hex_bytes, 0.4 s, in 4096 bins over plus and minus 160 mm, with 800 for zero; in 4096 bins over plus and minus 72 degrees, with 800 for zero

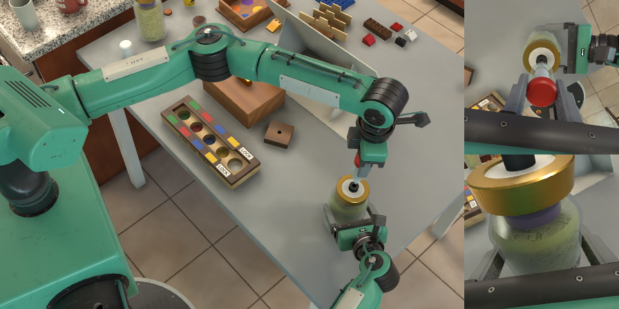R 258 1158 618, -18 30 94, 98 0 19, 91. L 260 961 614, 0 100 1, -6 1 -100, 35. Base. Camera 2085, -2 83 56, 100 2 0

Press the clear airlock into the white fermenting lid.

80080080080080080044B7EE7EE801800800800C54800800800
